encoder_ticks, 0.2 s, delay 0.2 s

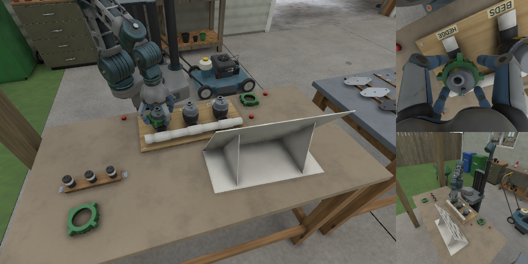R joints 48 -82 -12 141 0 52 12, 356 7 88, -1 0 -100, 92 39 0, 93, tips 0 -56 158, 56 0 157, 0 56 158, -57 0 158. Torso joints 584. Base. Camera 1021 -12 647, -67 19 -72, 28 96 -1
2591,1112,1911,3649,2042,2634,2183,93,0,-56,158,56,0,157,0,56,158,-57,0,158,584,0,0,2048

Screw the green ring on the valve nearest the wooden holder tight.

2590,1112,1910,3649,2043,2634,2196,81,0,-51,157,48,0,157,0,47,157,-49,0,158,584,0,0,2048
